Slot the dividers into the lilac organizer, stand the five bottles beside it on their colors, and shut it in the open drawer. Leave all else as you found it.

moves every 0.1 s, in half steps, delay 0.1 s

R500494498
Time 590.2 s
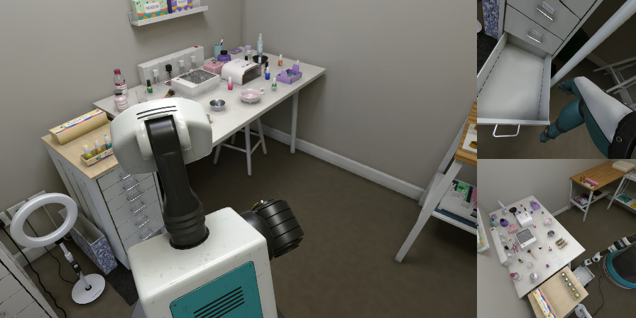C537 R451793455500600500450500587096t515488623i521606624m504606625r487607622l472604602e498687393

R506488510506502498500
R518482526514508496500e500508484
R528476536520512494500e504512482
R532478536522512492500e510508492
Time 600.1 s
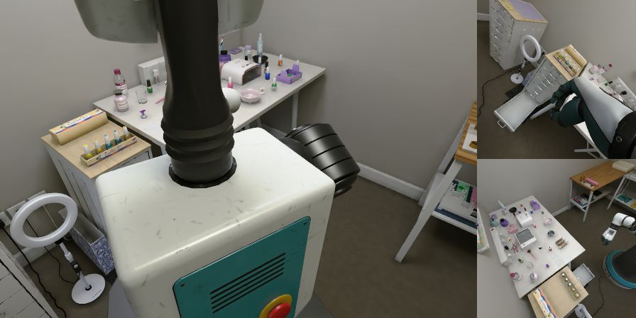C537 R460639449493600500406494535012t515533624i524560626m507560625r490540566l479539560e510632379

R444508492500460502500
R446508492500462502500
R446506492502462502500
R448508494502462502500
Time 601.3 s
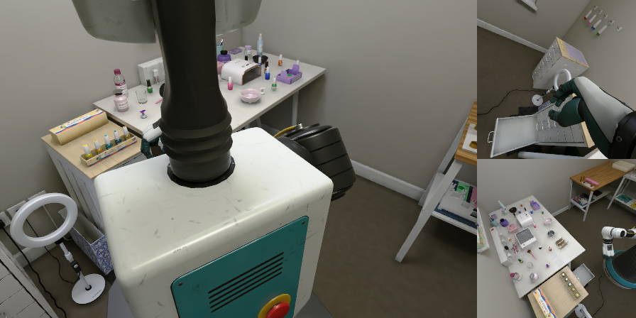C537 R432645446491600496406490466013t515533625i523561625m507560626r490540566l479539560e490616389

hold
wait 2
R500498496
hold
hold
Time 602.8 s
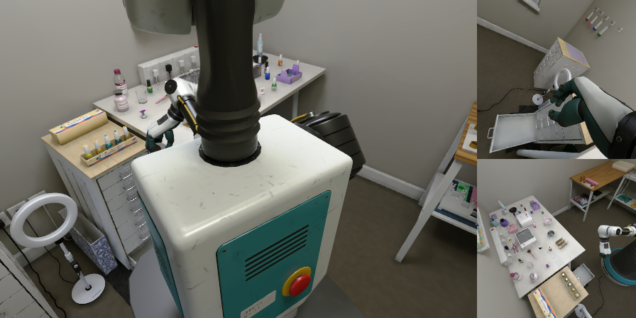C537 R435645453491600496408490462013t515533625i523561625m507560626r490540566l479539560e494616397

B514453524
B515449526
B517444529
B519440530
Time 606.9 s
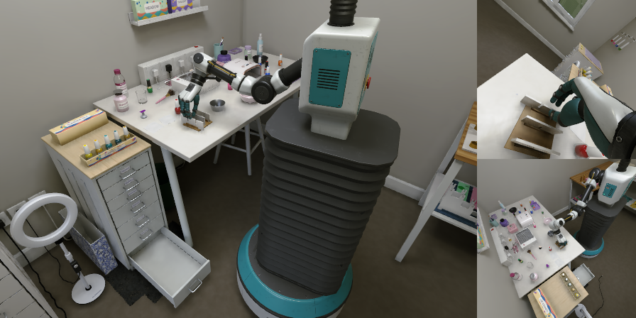C537 R447660541495600492440491421013t515533625i523561625m507560626r490540566l479539560e528619523

R500506498
hold
hold
hold
Rt500506500i500496500m500494500
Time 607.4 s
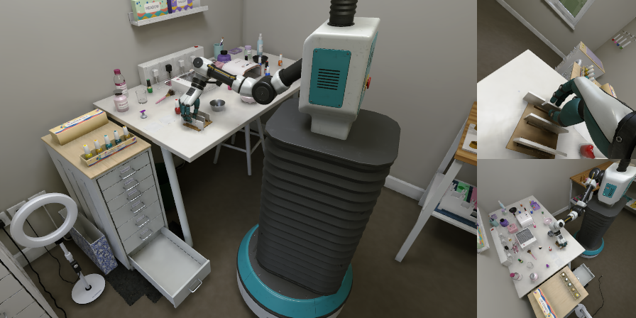C537 R447663541495600493439491421013t515533625i523561625m507560626r490540566l479539560e528620523

hold
Rt500506500i500495500m500494500
Rt500506500i500495500m500494500
Rt500501499i500495500m500499499
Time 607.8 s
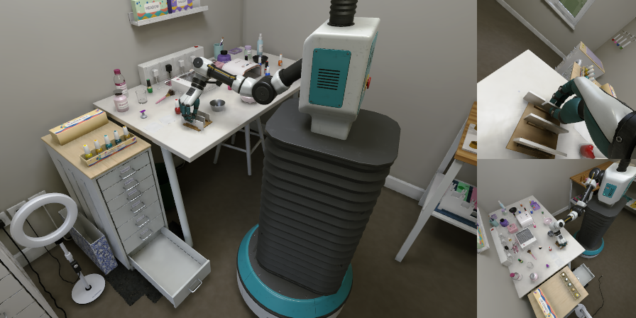C537 R447663541495600493439491421003t515538625i523556625m507555626r490540566l479539560e528620523

Rt500500499i500495500
R502498498t500507498i500499499m499496498l500500499
Rt501513497i499499499m499494498r500500497l500500498
R502494498t501514496i499499498l501500497
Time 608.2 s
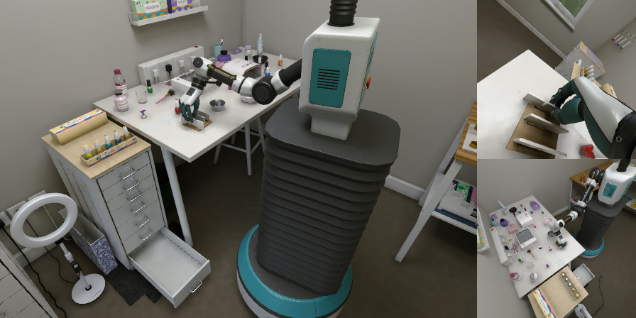C537 R447664541495600493440491421001t515538625i524553626m506554626r490540566l479539559e528620523

R502482498t501511496i499497498m500494497r500500497
R500464498t501510497i499496498m500493497r500500497l501501497
R500434498r500500497
R502410500r500500497l500500498
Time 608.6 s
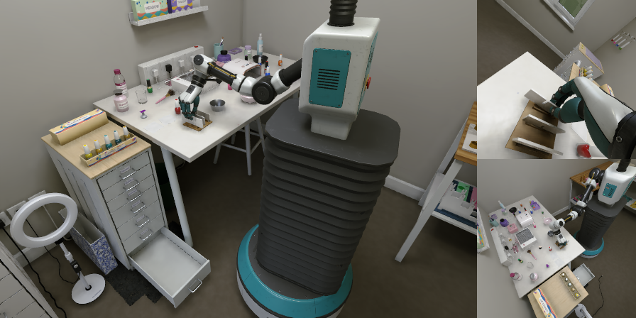C537 R447659541495600493439491421000t515539625i523555625m507554626r490540562l479539556e528620523

R516400512500504500500r500500497l500500498
R532406528500510500500
R556438554500518500500r500501497l500501498
R574472572500524500500
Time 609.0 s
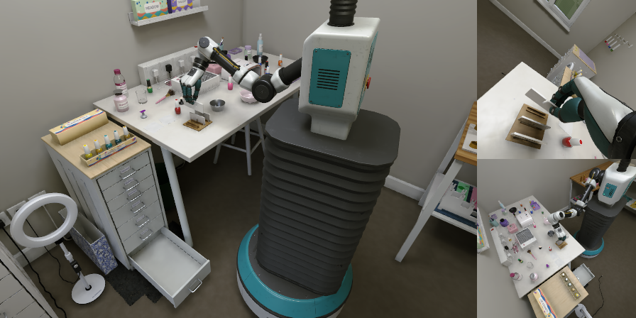C537 R451641545494600493436491424000t515539625i523555625m507553626r490540559l479540553e528619526

R584494582498528498500
R584498582498528500500r499501499l500501499
R582498582500528500500
R582498582500526500500
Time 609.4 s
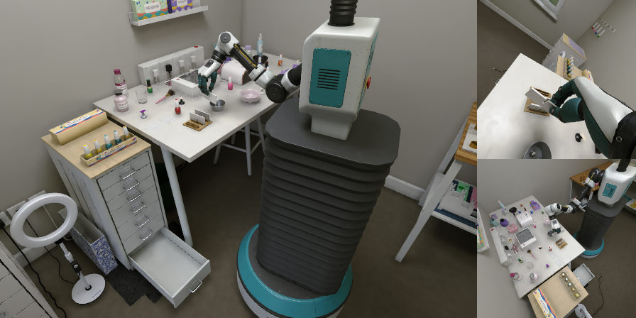C537 R468639562492600494422490438000t515539625i523555625m507553626r490541557l479541552e544625538

R582496580500526500500r500501499l500501499
R584498582500526500500
R582498580500528500500
R582498582500528498500
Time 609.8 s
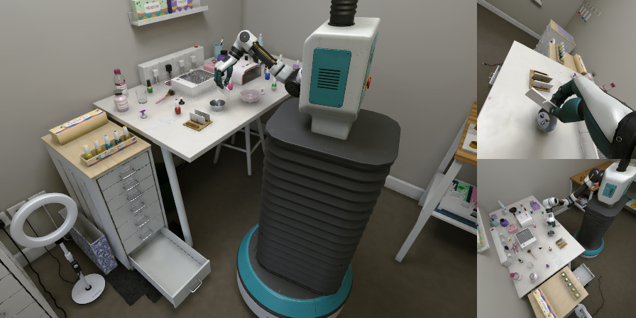C537 R484639579491600495412490453000t516539625i523555625m507553626r490542556l478542551e566625553

R582496580500526500500
R582496582500526500500
R582496582500528500500
R582496582500528500500
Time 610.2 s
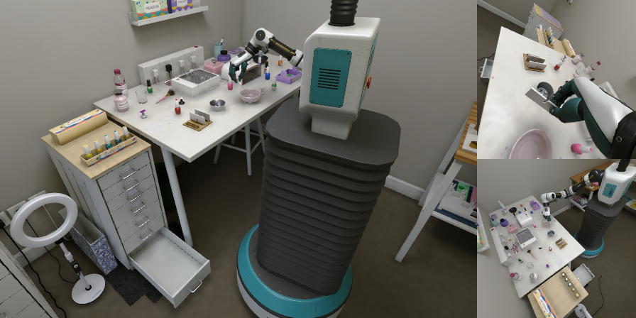C537 R501639597491600497405490471000t516539625i523555625m507553626r490542556l478542551e590615565

R582496582502526500500
R584498582500526500500
R584498580500528500500
R584496582500528500500
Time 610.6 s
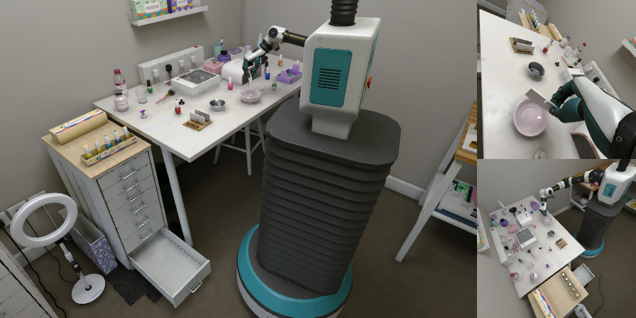C537 R518640614491600498401490490000t516539625i523555625m507553626r490542556l478542551e610595573

R582494582502528500500
R582494582502526500500
R582494582502528498500
R580494580500528500500
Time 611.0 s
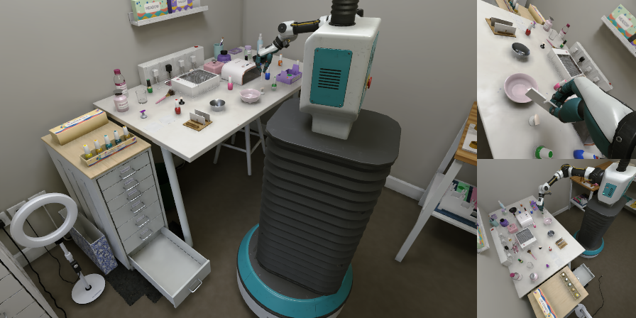C537 R534640631491600501401491509000t516539625i523555625m507553626r490542556l478542551e616568577

R582494580500528500500t499511497m499495498r500501500
R584494578500526500500
R586494578500528500500
R582496574500526500500
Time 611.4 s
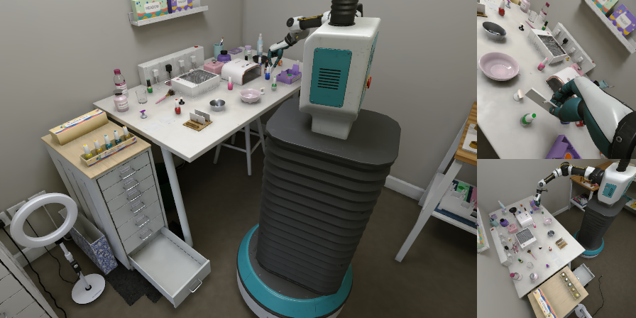C537 R551639649491600503404490528000t515540625i523555625m507554626r490543556l478542551e615564578

R572496566500524498500
R556498552500520498500
R532498528
hold
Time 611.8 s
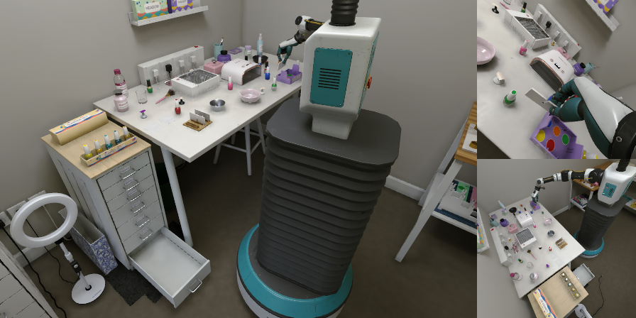C537 R565640663491600503410491543000t515540625i523555625m507554626r490543556l478542551e614579577

hold
hold
hold
R502494494
R502494494500502500500
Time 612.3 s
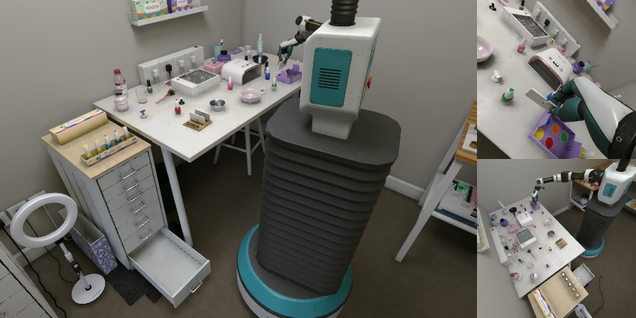C537 R565640664492600504410491543000t515540625i523555625m507554626r490543556l478542551e612581577

B499495500
B498486501
B497477502
R504502500 B496470502
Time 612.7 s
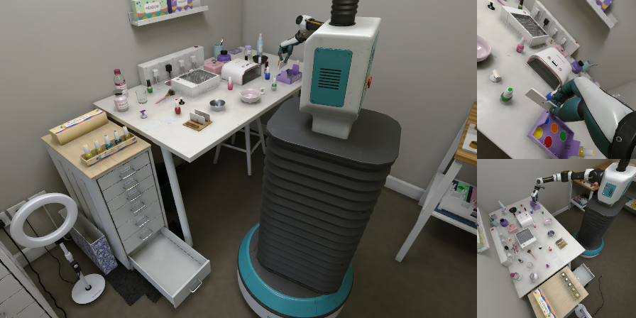C537 R565639664492600504410491543000t515540625i523555625m507554626r490543556l478542551e614581579

B495465502
B495463503
B495465503
B495469502
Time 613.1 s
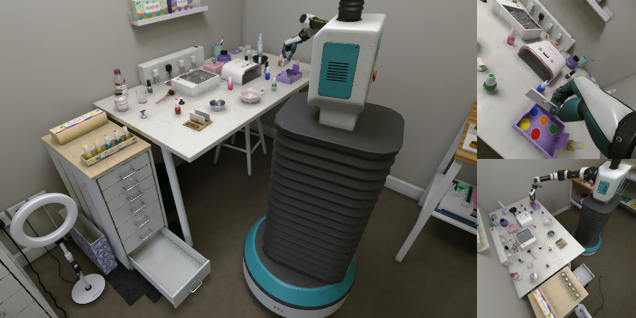C537 R573640678492600503410491543000t515540625i523555625m507554626r490543556l478542551e621581591

B496476502
B498485501
hold
hold
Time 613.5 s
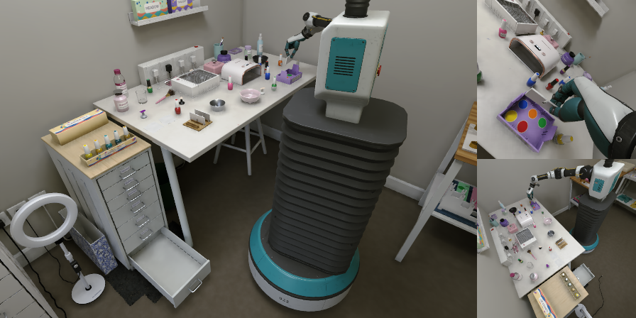C537 R578640687492600503410491542000t515540625i523555625m507554626r490543556l478542551e627580600

hold
hold
hold
hold
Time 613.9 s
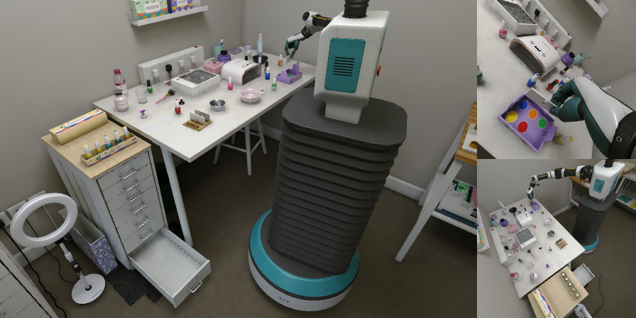C537 R578639686492600504410491542000t515540625i523555625m507554626r490543556l478542551e627580600

hold
hold
R500498490502498498500
R504514478504490490500
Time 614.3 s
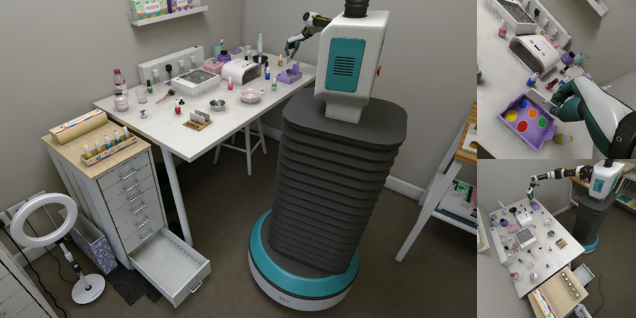C537 R578640686492600503410491542000t515540625i523555625m507554626r490543556l478542551e627580600

R506532468506482484500
R506540472506488486500
R504540484504504494500
R502536492500520500500
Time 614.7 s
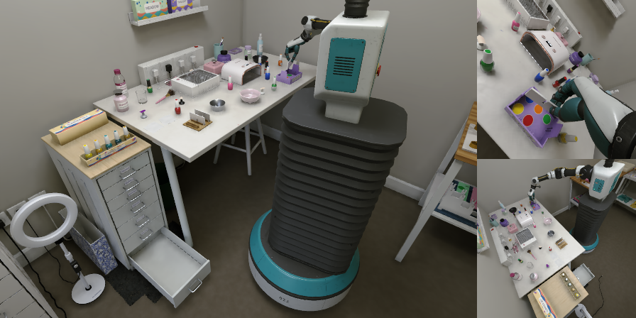C537 R579646683499600506406497534000t515540625i523555625m507554626r490543556l478542551e629580599

R502530496500530500500
R500524496500534500500t500510496i500496499m499494497
R500520494500532500500
R500512494500520500500
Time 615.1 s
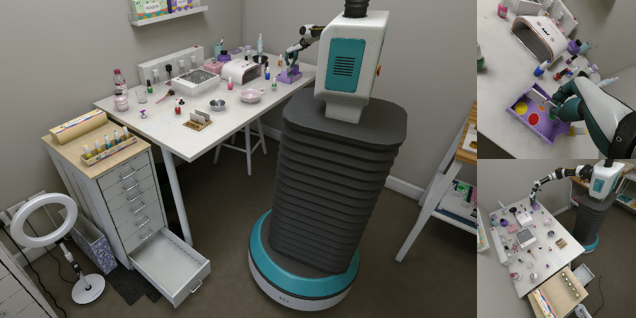C537 R579653683501600506414498551000t515540625i524555625m506554626r490543556l478542551e631581598

R500506494502508500500
R500508496
R502512494
R500510494
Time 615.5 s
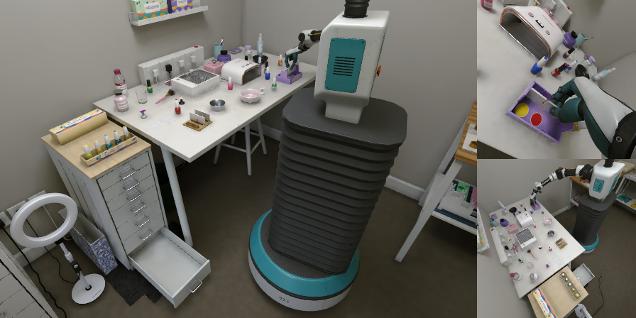C537 R579656682502600507419497558000t515540625i524555625m506554626r490543556l478542551e632582597

hold
hold
hold
hold
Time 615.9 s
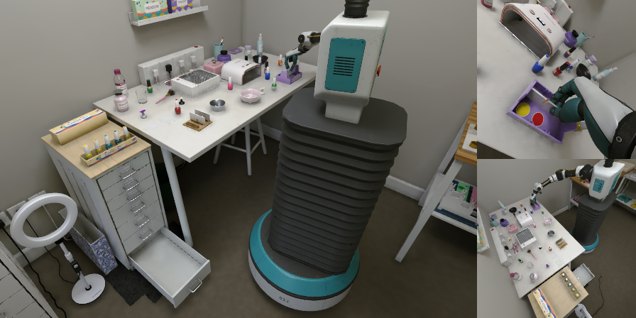C537 R579658682501600507419497558000t515540625i524555625m506554626r490543556l478542551e632585597

hold
R502494494
R502492492
hold
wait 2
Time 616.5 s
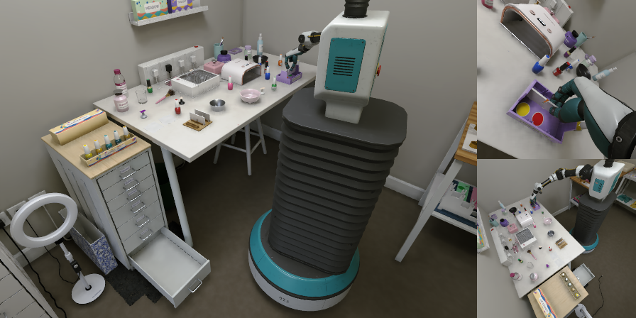C537 R579658682501600507419497558000t515540625i524555625m506554626r490543556l478542551e632584597

R500506496
R500516496
R500524494
R500522496
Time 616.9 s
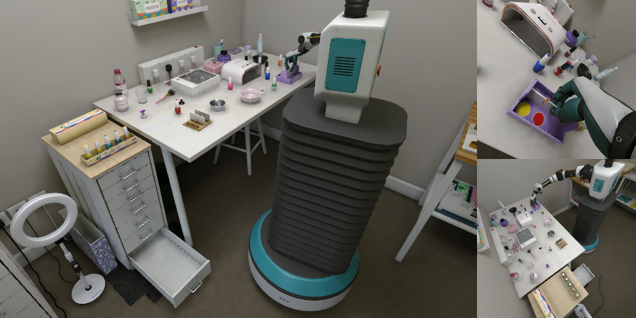C537 R579660682501600506419497558000t515540625i524555625m506554626r490543556l478542551e632587596

hold
R500502494
hold
hold
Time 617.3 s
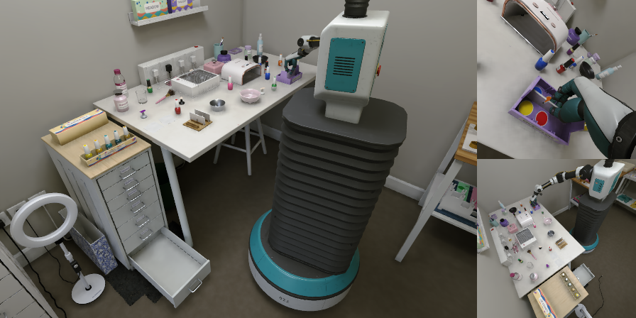C537 R579664682501600506419497558000t515540625i524555625m506554626r490543556l478542551e630591596

hold
Rt500505498i499498499m500497499
Rt499500500i500499500m500499500
Rt500498500i500502500m500502500
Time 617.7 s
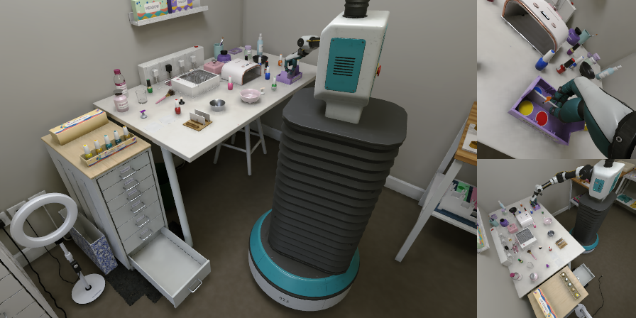C537 R579664682501600507419497558000t515539625i524555625m506554626r490543556l478542551e630591595

Rt500496500i500505500m500504500
Rt500494499i500508500m500508499r500499502l500499501
Ri500505500m500506499r500500504l501497503
Rt500497500i500502500r500499504l500499504
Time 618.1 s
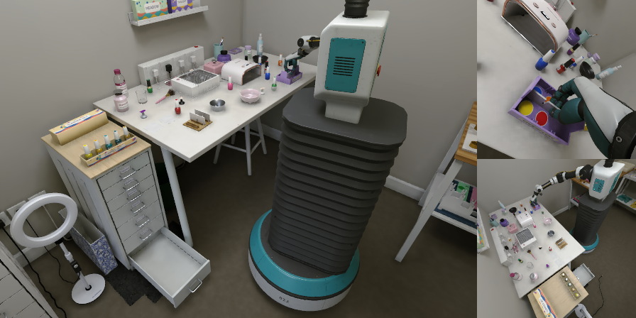C537 R579664682501600507419497558008t515535625i524559625m506558626r490543556l478542551e630591595

Ri500499500r500498506l500499503
R500478498r500498505l500499506
R500446498t500501500m500499500r500500503
R486422498500492500500r500500502
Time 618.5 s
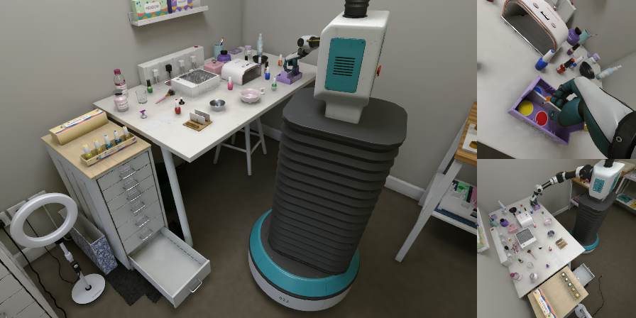C537 R579663682501600506419497558014t515532625i524561625m506561625r490541563l478540556e631590596

R460414496500480500500r500500502l501500501
R438424486500468500500
R426448460498462500500r500499501
R420472432498460502500
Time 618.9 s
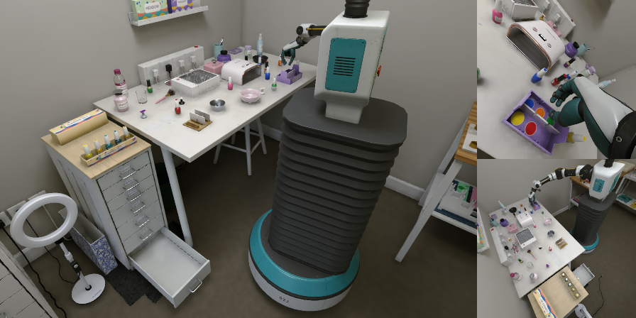C537 R572648682501600507412497548013t515533625i524561625m506561625r490541565l479539559e630582599

R420486414498460502500
R420490408498458502500
R420492406496458502500
R420494408496460502500
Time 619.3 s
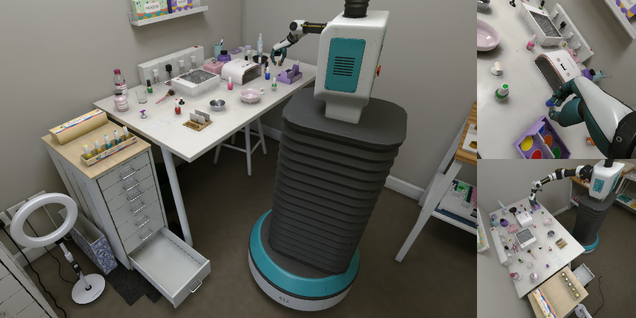C537 R555644667498600505402497521013t515533625i524561625m506561625r490540566l479539559e629583599

R418494408496460502500
R418494410496462504500
R418494408498462504500
R418494408498462502500
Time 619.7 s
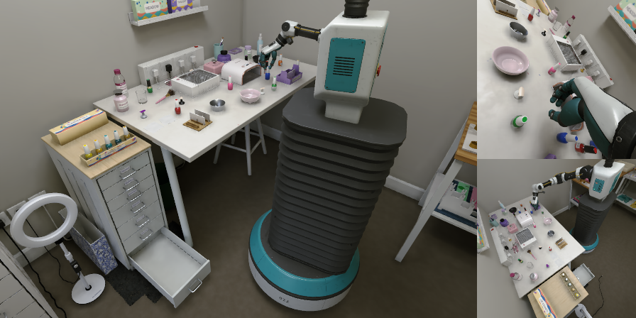C537 R539644648496600502400496493013t515533625i524561625m506561625r490540566l479539559e623594597

R418494408498464502500
R418496408498466502500
R420496408498468500500
R420496410498470500500
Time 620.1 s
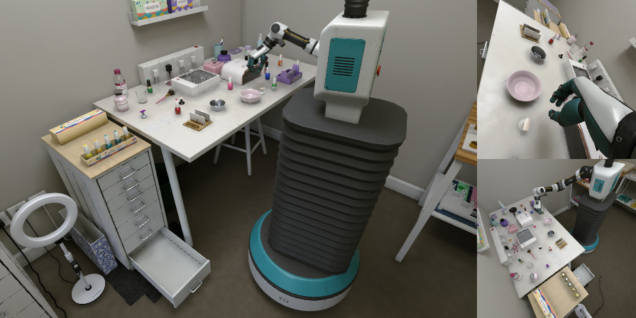C537 R522644630494600500406494468013t515533625i524561625m506561625r490540566l479539559e609609592

R418496410498470502500
R418496408498472502500
R420496410498474502500
R420496410498476500500
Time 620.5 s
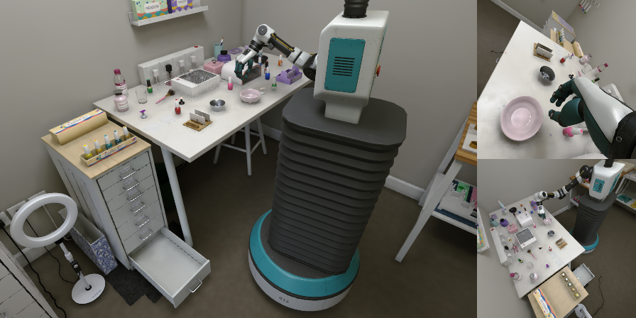C537 R505643612494600497415493449013t515533625i524561625m506560625r490540566l479539559e588620583

R420496410498480500500
R418496408500480502500
R418498408500482502500
R418498408500482500500
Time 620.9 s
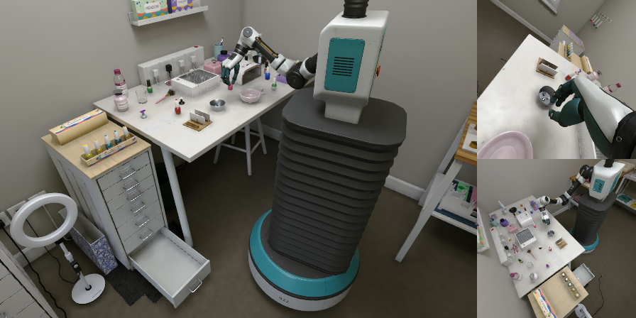C537 R488643594494600495424492436013t515533625i524561625m506560625r490540566l479539559e568624570

R420498410498484500500
R420498410500484502500
R420498410500484502500
R422504412500484502500
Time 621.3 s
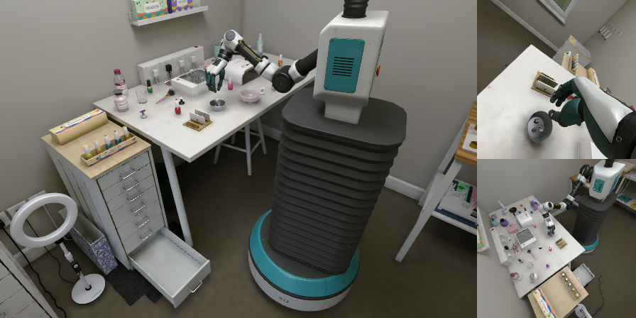C537 R474644577494600493431491428013t515533625i524561625m506560625r490540566l479539559e550622555

R428516418500488502500
R440534430500490500500
R456548448
R472546468
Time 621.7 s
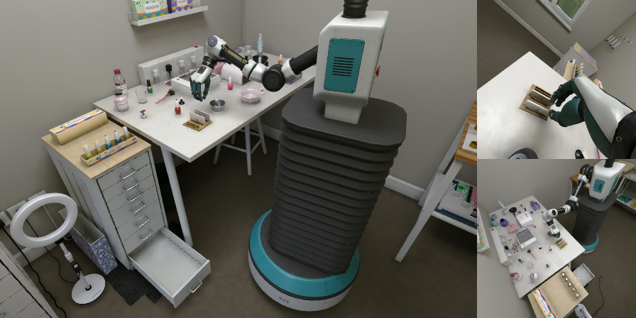C537 R457648559495600492439491421013t515533625i524561625m506560625r490540566l479539559e538615544

R488526484
hold
hold
hold
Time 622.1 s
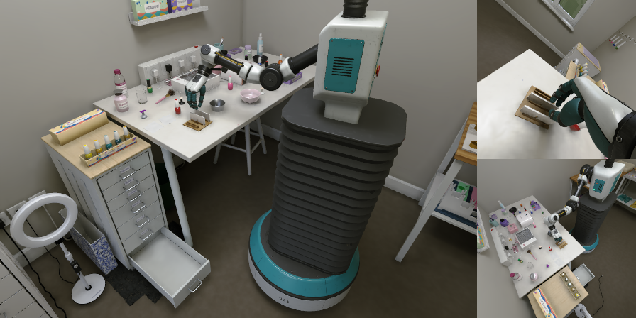C537 R453654555495600492440491421013t515533625i524561625m506560625r490540566l479539559e536614542

hold
R502498500
hold
R502498500
hold
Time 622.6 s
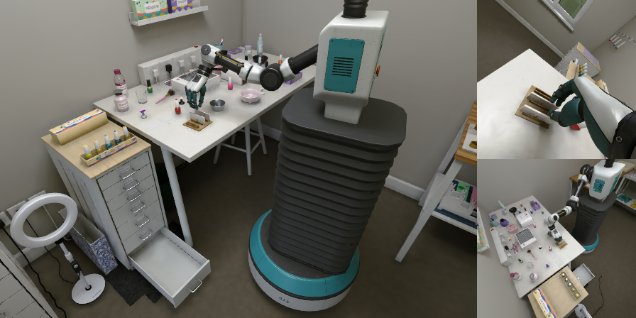C537 R453654555495600492440491421013t515533625i524561625m506560625r490540566l479539559e536614542

hold
R498514514
R496532526
R498542524
R498538508500500502500
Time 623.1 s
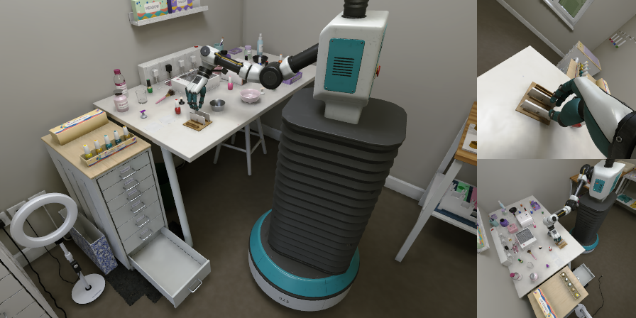C537 R453658558495600492440491421013t515533625i524561625m506560625r490540566l479539559e536612544

R500522498
R502504496
hold
hold
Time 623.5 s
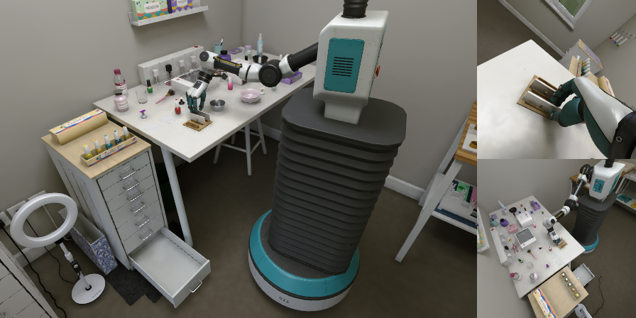C537 R452664559494600492440490421013t515533625i524561625m506560625r490540566l479539559e536611546

hold
Rt500506500i500495500m500495500
hold
Rt500506500i500494500m500495500
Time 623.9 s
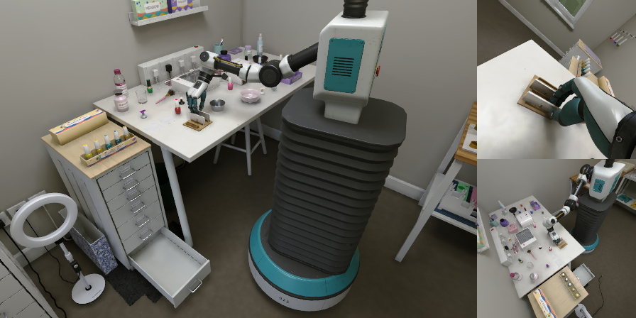C537 R452664559494600492440490421008t515535625i524559626m506558625r490540566l479539559e536611546

Rt500505500i499494500m500495500
Rt500501500i499494500m500499500
Rt500505498i499499499m500498499
Rt501510496i499498498m500497498r500501498l500501498
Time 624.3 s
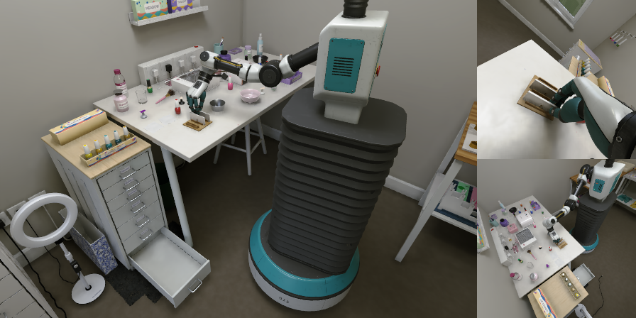C537 R452663559494600492440490421002t515538625i524554626m506555626r490540566l479539559e536611546

Rt501511496m500497498r500500497l501500497
R500490498t501510497i499496498m500495498
R500474498r500500497l501500497
R500450498r500500497
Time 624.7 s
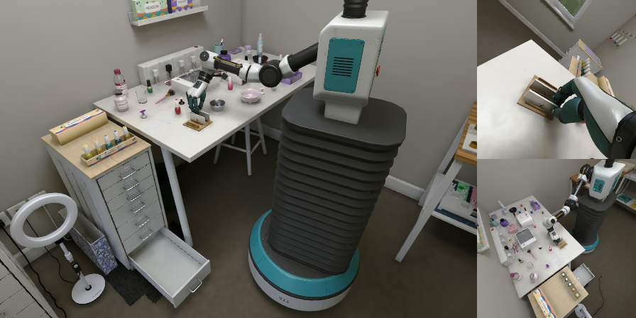C537 R452663559494600492440490421000t515540624i523554625m507555625r490540563l479539557e536611546

R502424496l500500498
R508406502r500500497l500500498
R520400512500502500500
R542418532
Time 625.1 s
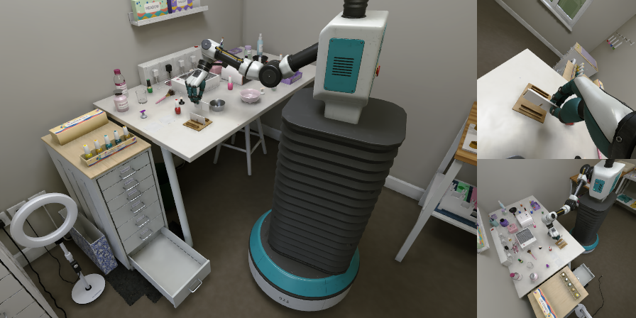C537 R453650559494600492440490421000t515540624i523554625m507555625r491540560l479539554e536611545

R570454550500502500500r499501498l500501498
R588484564500504500500
R590494568502504500500
R590496568502504500500r500501499l500501499
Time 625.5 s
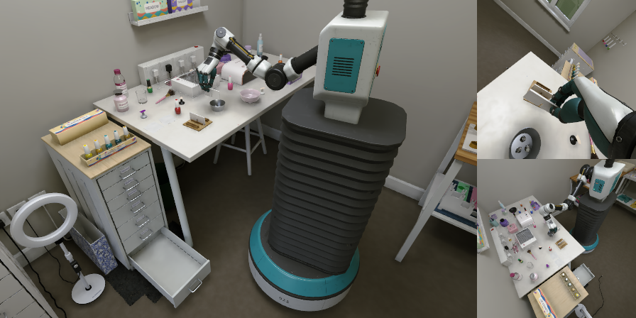C537 R467639571493600493438490422000t515540624i523554625m507555625r490541557l479540552e543617552

R590498566500504502500
R592500568500504502500
R590498568r500501499l500501500
R590496568502504500500
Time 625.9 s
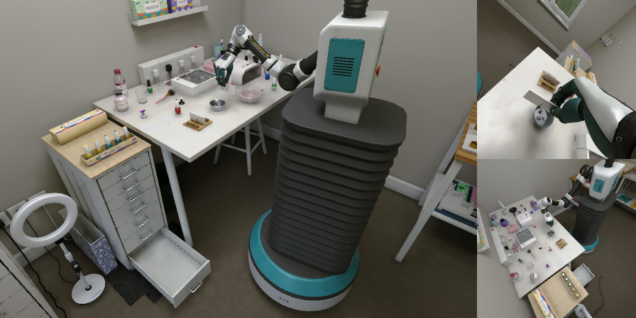C537 R483639584491599494436490424000t515540624i523554625m507555625r490541557l478541551e560623564

R590496568
R590498568500504500500
R590498568500504502500
R590498568500504502500
